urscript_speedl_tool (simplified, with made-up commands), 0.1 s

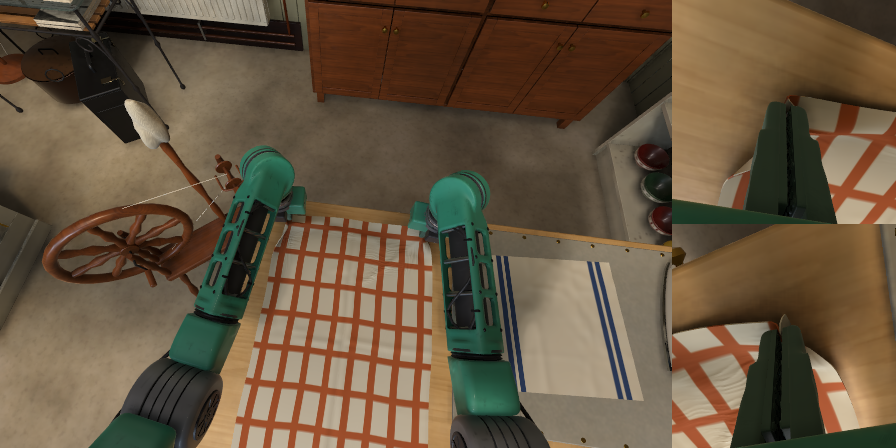R 217 730 255, 1 100 6, 97 0 -24, 2. L -121 730 303, 1 100 6, 100 -1 -4, 1. Base. Camera 1598, 0 93 36, 100 0 0

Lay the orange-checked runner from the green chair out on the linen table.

right: speedl(in_tool([0.076, -0.004, 0.061, 0.04, -0.19, -0.02]), a=5)
right: rq_move(255)
left: speedl(in_tool([0.075, 0.012, 0.059, 0.00, -0.19, -0.01]), a=5)
left: rq_move(255)
set_base([0.000, 0.000, 0.00])
